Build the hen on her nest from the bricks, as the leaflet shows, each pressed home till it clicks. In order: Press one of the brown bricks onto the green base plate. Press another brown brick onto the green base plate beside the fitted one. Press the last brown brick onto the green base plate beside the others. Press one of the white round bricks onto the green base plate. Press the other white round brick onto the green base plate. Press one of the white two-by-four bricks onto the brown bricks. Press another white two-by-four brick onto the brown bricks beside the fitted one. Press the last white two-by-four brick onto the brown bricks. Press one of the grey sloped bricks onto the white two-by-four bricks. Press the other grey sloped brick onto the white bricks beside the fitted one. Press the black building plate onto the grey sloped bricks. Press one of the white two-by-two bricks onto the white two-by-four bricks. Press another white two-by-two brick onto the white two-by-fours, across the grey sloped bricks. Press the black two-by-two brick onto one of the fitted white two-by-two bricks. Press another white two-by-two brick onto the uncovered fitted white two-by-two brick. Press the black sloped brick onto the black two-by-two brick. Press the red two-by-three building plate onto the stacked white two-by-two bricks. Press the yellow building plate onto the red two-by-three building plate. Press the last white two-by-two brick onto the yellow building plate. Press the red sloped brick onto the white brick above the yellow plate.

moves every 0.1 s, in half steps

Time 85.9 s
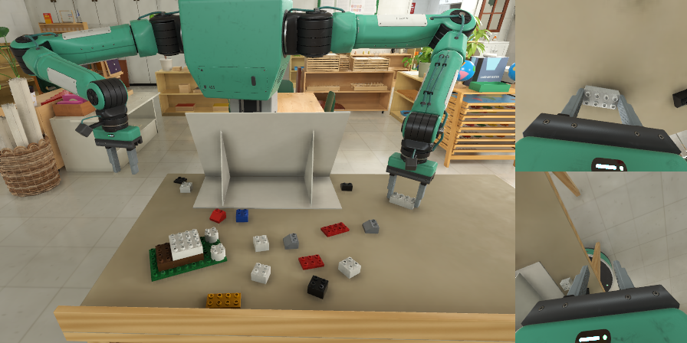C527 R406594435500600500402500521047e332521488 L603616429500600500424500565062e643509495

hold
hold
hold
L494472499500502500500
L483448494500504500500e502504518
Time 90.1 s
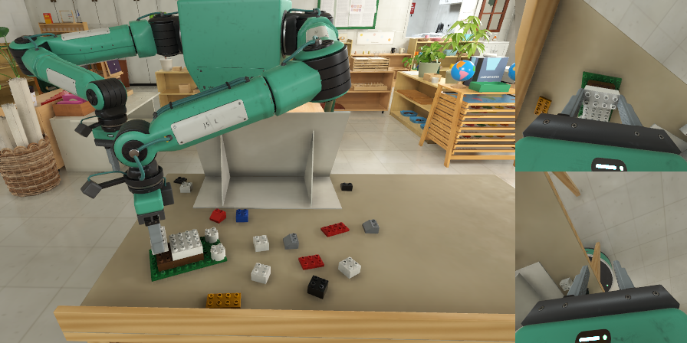C527 R406594435500600500402500521047e331521488 L447602371500600500462500593062e532522400

L506498501
L506498501
hold
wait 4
L502504502
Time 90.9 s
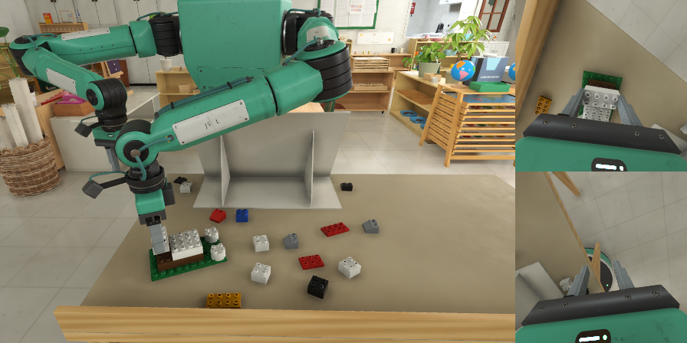C527 R406594435500600500402500521047e331521488 L447602371500600500462500593062e532522400

L503512504
L503518504
L504518502
L504514501
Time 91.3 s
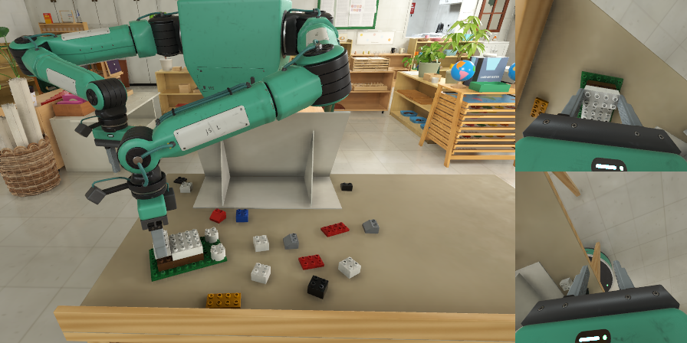C527 R406594435500600500402500521047e331521488 L447606371500600500462500593062e532524401

L504512501
L504508502
L504506502
L502504502
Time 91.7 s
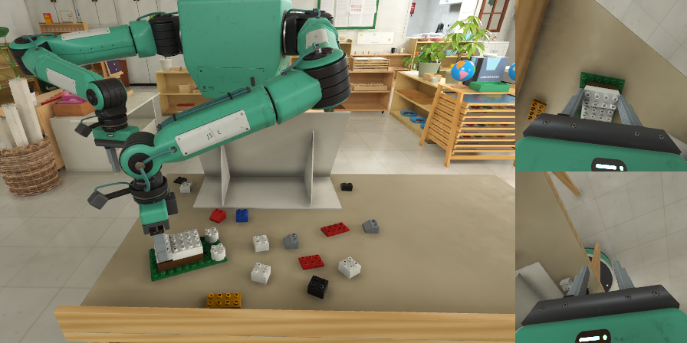C527 R406594435500600500402500521047e331521488 L448608371500600500462500593062e532525401

L502504502
L502510502
L502516502
L502522502
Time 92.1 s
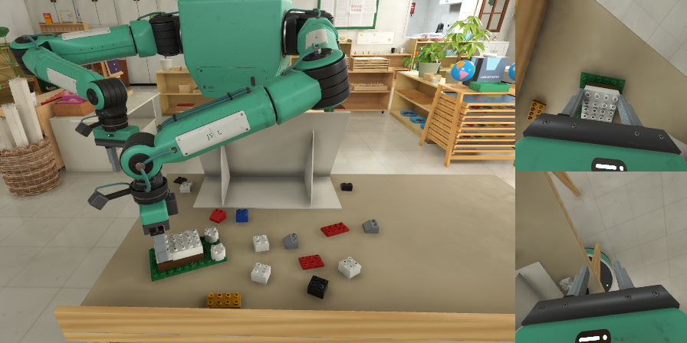C527 R406594435500600500402500521047e331521488 L448609371500600500462500593062e532526401

L502528502
L502528502
hold
hold
L502512502
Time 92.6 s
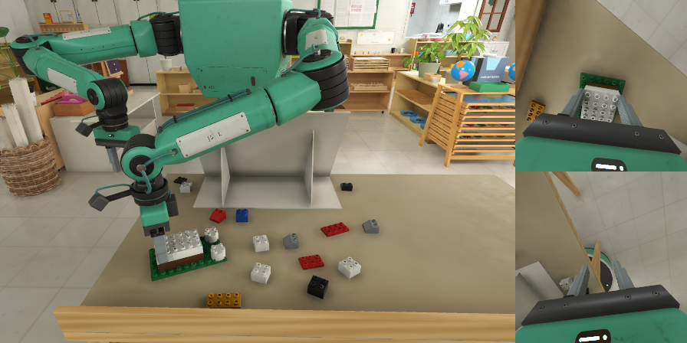C527 R406594435500600500402500521047e332521488 L448609371500600500462500593062e532527401

L504502502500502500511e502496500
L502500502e498494500
L502498502
hold
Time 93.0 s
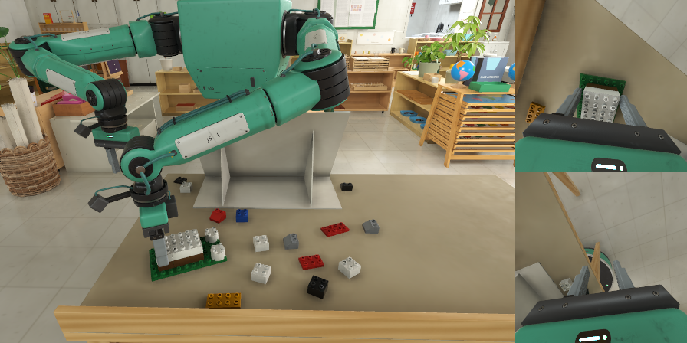C527 R405594435500600500402500521047e331521488 L448610371500600500463500593073e532526401

L504490502
L506472501
L516450504500502500500
L545448512500506500500
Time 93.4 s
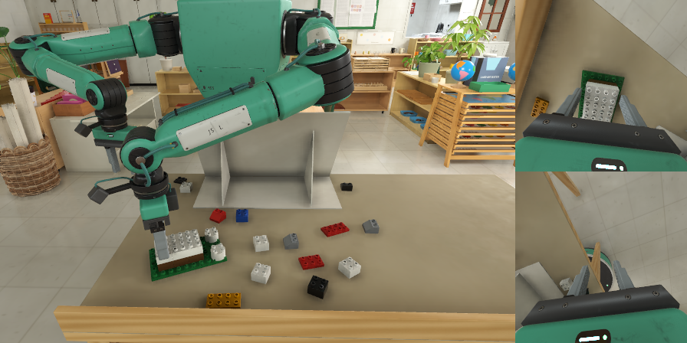C527 R406594435500600500402500521047e331521488 L449604372500600500464500593073e534523400

L579460516500510500473e579470494
L598480521500512502500e593476498
L604494523500510500500
L604506523502510500500
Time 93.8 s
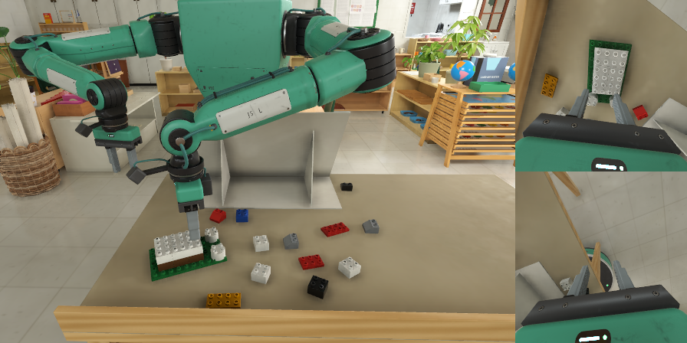C527 R406594435500600500402500521047e331521488 L468599376500600499471501596046e554517400

L606508524502512500500
L606508524500512500500
L604508523500510500500e587490525
L604508523502510498500
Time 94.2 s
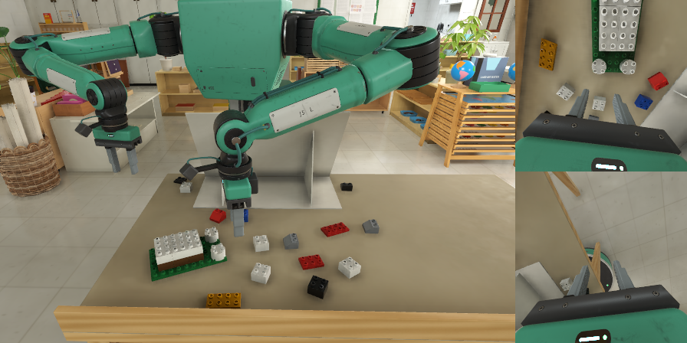C527 R406594435500600500402500521047e331521488 L491601380499600499479501598046e576516405

L604508523502512498500
L596512522500512500500
L588514521500510500500
L568516517500510500500
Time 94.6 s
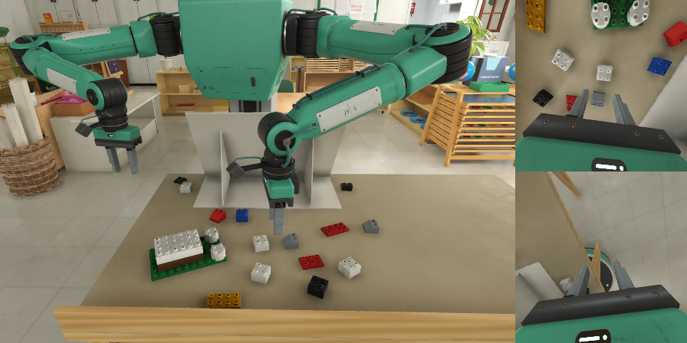C527 R406594435500600500402500521047e331521488 L512604385500600500487500599046e595516414

L547516512500508500500
L525510507500504498500
L508502503500502498500
hold
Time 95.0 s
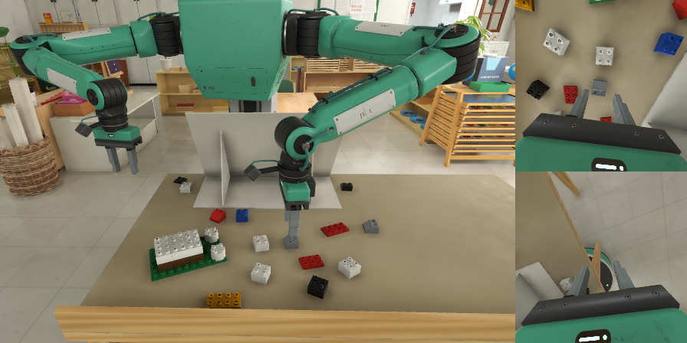C527 R406594435500600500402500521047e331521488 L519606386500600500492500600046e600517417

hold
hold
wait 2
L498498502
hold
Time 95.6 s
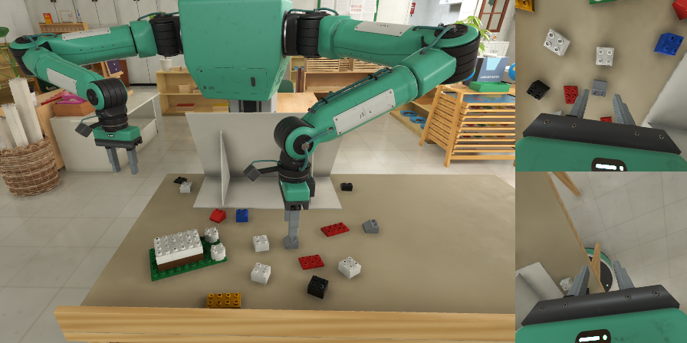C527 R406594435500600500402500521047e331521488 L518606386500600500492500600046e600517417

hold
hold
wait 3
L504516499e496504498
L507534495500498500500e491510495
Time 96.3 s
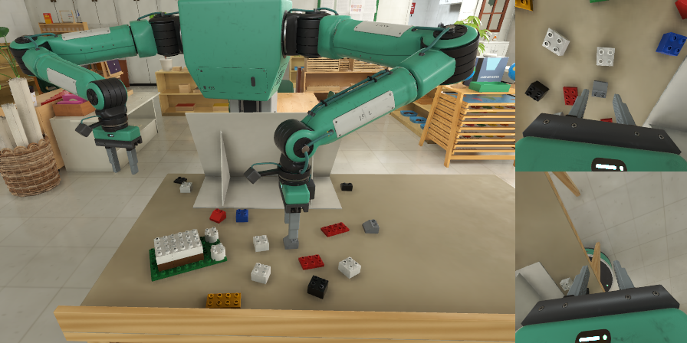C527 R406594435500600500402500521047e331521488 L519609386500600500491500600046e599517417

L504536497
L500530500
L500522502
L502514502
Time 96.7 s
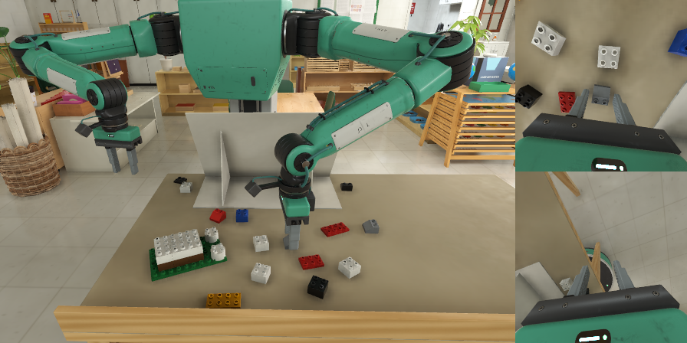C527 R406594435500600500402500521047e331521488 L519615385500600500491500600046e598520416

L502506502
hold
hold
L500498500500500502471
hold
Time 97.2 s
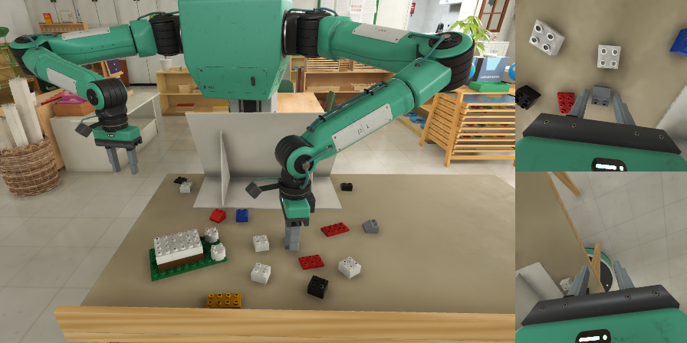C527 R406594435500600500402500521047e331521488 L519616385500600500491500600036e598520416

L500498502500500500500
hold
hold
hold
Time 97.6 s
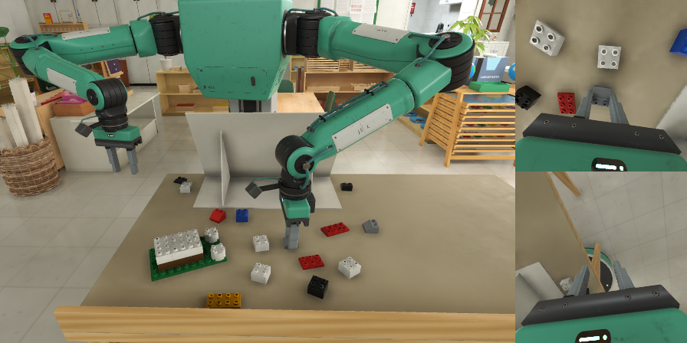C527 R406594435500600500402500521047e331521488 L519616385500600500491500600030e598520416

L496472501500506500500
L486448500500516500500
L468446498500526500500
L452458496500532500500
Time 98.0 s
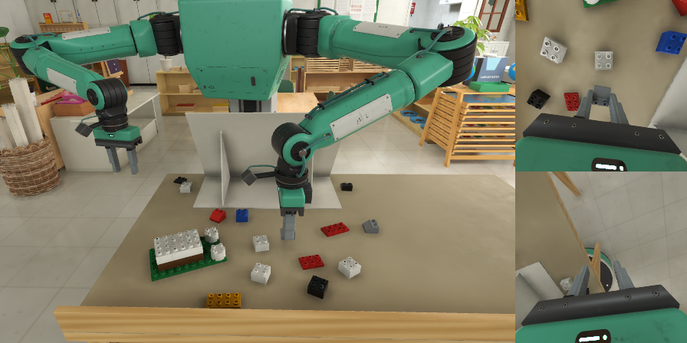C527 R406594435500600500402500521047e331521488 L517609385500600500499500600030e597517415

L440468494500536500500e451482470
L434476494500538500500
L432482493498538500500
L432486493498538500500
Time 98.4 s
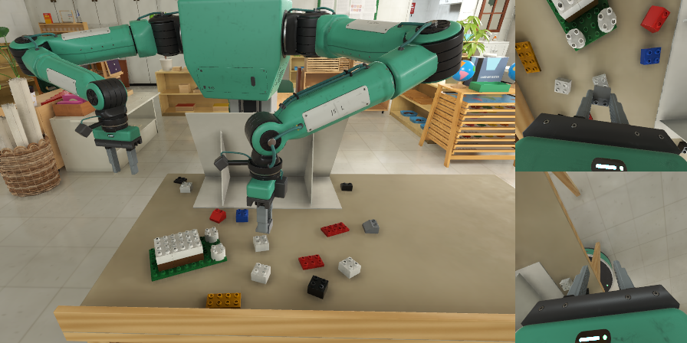C527 R406594435500600500402500521047e331521488 L501603383500600500530500595030e585515409

L432488493500536500500
L432488493500536500500
L432490493498536502500
L432490493498536502500e436500482
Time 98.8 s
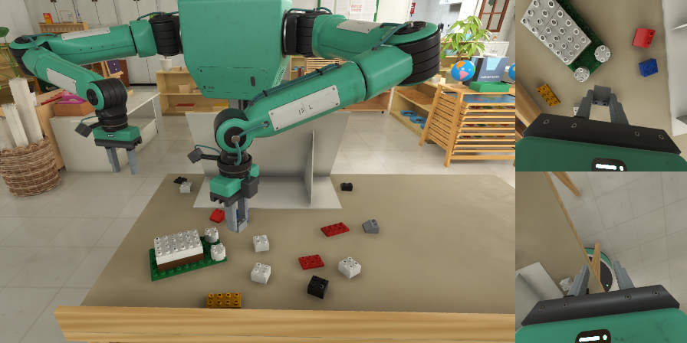C527 R406594435500600500402500521047e331521488 L486600381500600500555500583030e572515403

L432490493500538500500e432496481
L434490494500538500500e433500485
L432490493500536500500e431502487
L432486493498536502500
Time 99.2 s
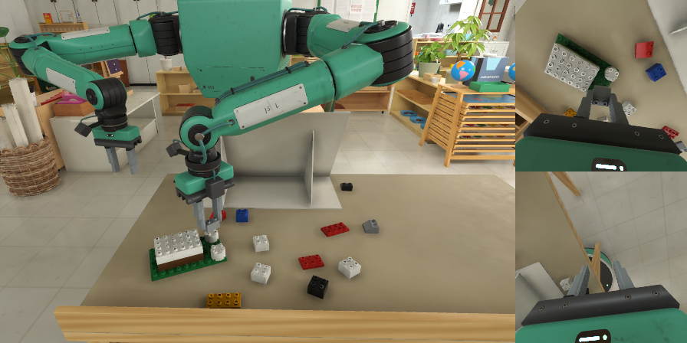C527 R406594435500600500402500521047e331521488 L471598380500600500576500565030e558514400

L432494495498538500500
L434494494500536500500
L446506495500530500500
L460514497500524502500
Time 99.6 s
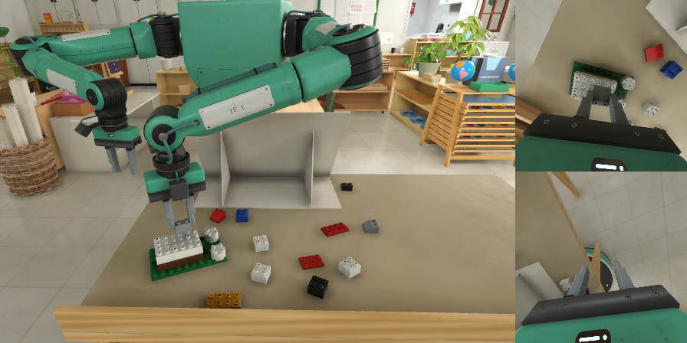C527 R406594435500600500402500521047e331521488 L458598378500600501589499545030e544516399

L480510499498514502500
L496502499
hold
hold
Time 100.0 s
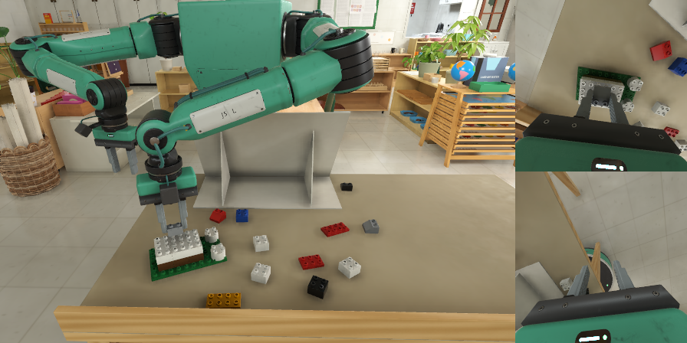C527 R406594435500600500402500521047e331521488 L454600378500600500593500537030e541517399

hold
hold
hold
L504500501
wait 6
L502506502502500500500
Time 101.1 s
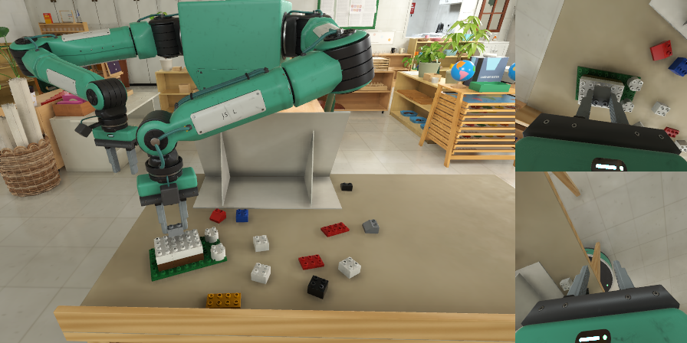C527 R406594435500600500402500521047e331521488 L454600378500600500593500537030e541518399

L502514502502498500500
L502514502
L502508502
L502504502
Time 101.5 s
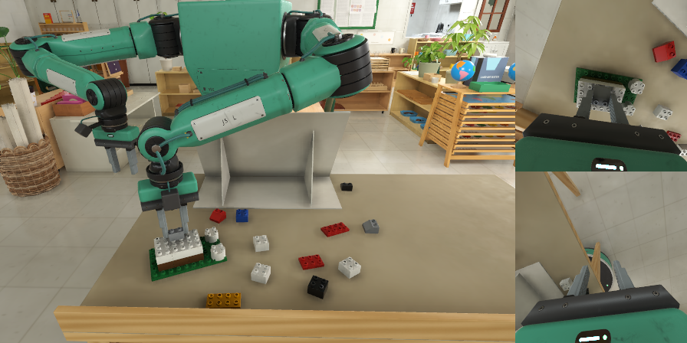C527 R406594435500600500402500521047e331521488 L454603378500600501593500538030e541519399

L502504500
L502506500
L502506502
L502510502
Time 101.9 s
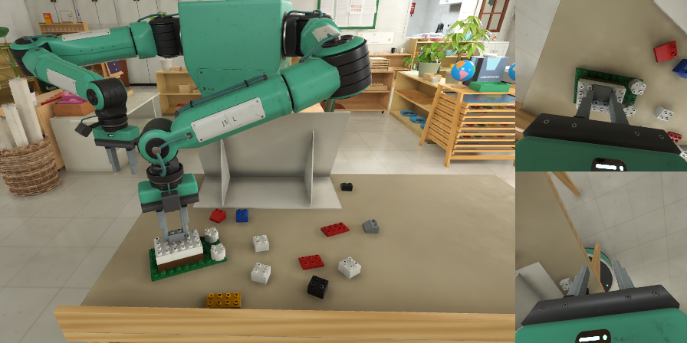C527 R406594435500600500402500521047e331521488 L454604378500600500593500538030e541520399

L502516502
L502520502
L502522502
L502524502
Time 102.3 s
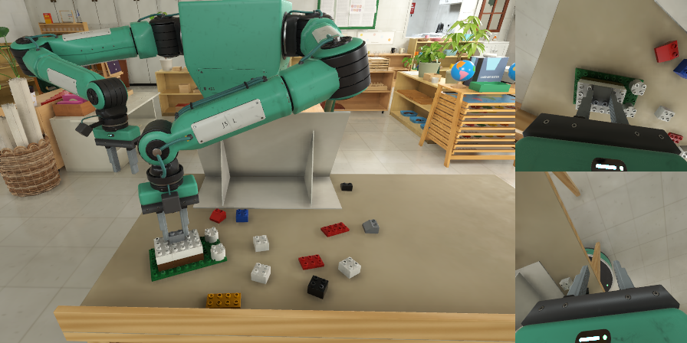C527 R406594435500600500402500521047e331521488 L454605378500600501593500538030e540521399

hold
hold
L502512502
L502502502500500500511
L502500502
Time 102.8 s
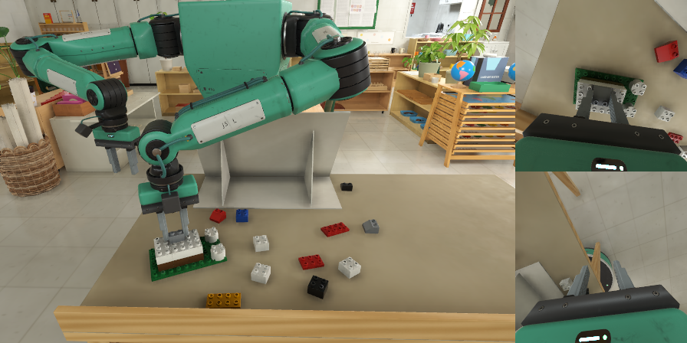C527 R406594435500600500402500521047e331522488 L454605378500600500593500538031e540521399

L502498502
hold
L504490502
L504470501500496500500
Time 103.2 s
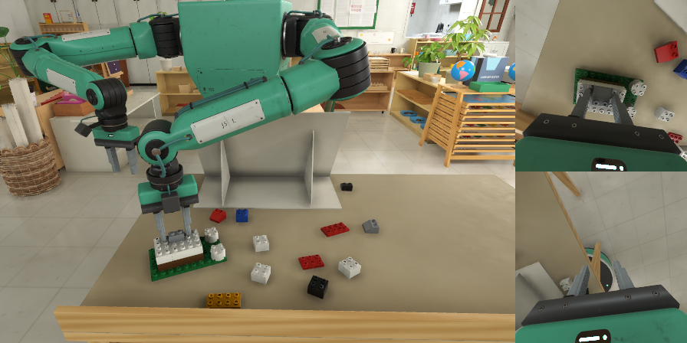C527 R406594435500600500402500521047e331521488 L454605378500600500593500538041e541521399

L510444501500492500500e512466498
L531428508500484500500e538454499
Re502502496 L557428513500478500505e563456500
L585452517500474500500e584470505
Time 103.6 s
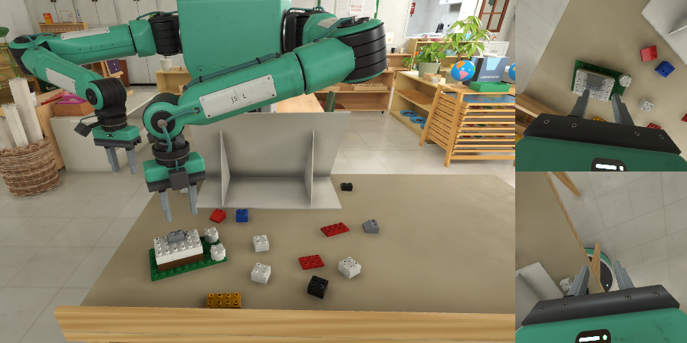C527 R406594435500600500402500521047e331521488 L461590379500600500588500548046e549511399

L604482521500474500500e599484513
L610498520500474500500
L610512522502472500500
L608518522502472500500
